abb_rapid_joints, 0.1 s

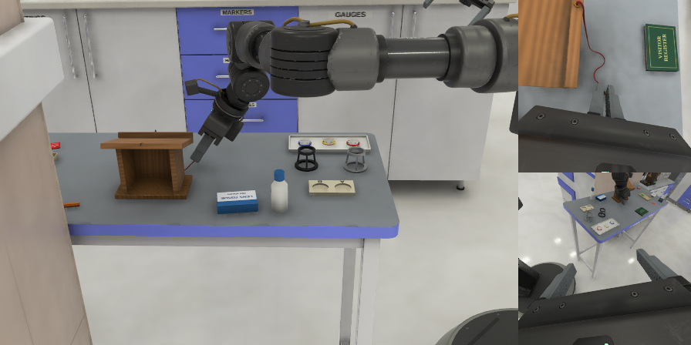R joints 74 46 -43 125 -67 18 -114, 451 -103 233, 5 85 -53, 92 17 36, 110. L joints 97 61 -104 91 -68 -27 -27, 605 554 32, 44 33 -84, 59 -80 0, 6. Torso joints 609. Camera -315 1193 580, 66 -58 -47, -67 -74 -2
T_ROB_R: MoveAbsJ [74.3,45.7,-42.6,124.9,-66.5,18.1,-114.5], vmax, fine, tool0;
T_ROB_R: g_MoveTo 110.0;
T_ROB_L: MoveAbsJ [96.8,61.3,-103.8,91.1,-67.6,-27.1,-27.0], vmax, fine, tool0;
T_ROB_L: g_MoveTo 6.4;
Set_torso [609.2];

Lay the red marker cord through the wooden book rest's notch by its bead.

T_ROB_L: MoveAbsJ [101.0,59.6,-101.8,90.9,-73.8,-25.6,-25.2], vmax, fine, tool0;
T_ROB_L: g_MoveTo 0.0;
